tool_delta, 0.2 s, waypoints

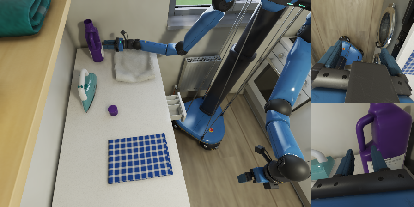R -315 757 968, -100 0 -8, -8 0 100, 41. L 442 722 100, 0 100 0, -100 0 -2, 94. Camera 907, 4 84 54, 100 -5 0

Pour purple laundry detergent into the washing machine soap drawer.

R500503530500500500500 L501500500
